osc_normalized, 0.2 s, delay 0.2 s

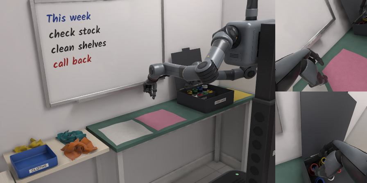R 504 55 141, 33 19 -93, 62 -78 6, 22, tips 17 20 123, 26 73 125, 6 44 75, -13 40 67. L 416 451 180, 2 -1 -100, -98 19 -2, 20, tips 17 -21 124, 26 -71 125, 6 -44 75, -13 -40 67. Base. Camera -890 1463 740, 78 -54 -30, -58 -81 -5

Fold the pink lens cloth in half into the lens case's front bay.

[-0.031, 0.014, 0.039, -0.076, 0.076, 0.144, 0.53, 0.000, 0.000, 0.000, 0.000, 0.000, 0.000, 0.000, 0.000, 0.000, 0.000, 0.000, 0.000, -0.006, 0.020, -0.007, 0.001, -0.006, 0.012, 0.59, 0.000, 0.000, 0.000, 0.000, 0.000, 0.000, 0.000, 0.000, 0.000, 0.000, 0.000, 0.000, 0.000, 0.000, 0.000]
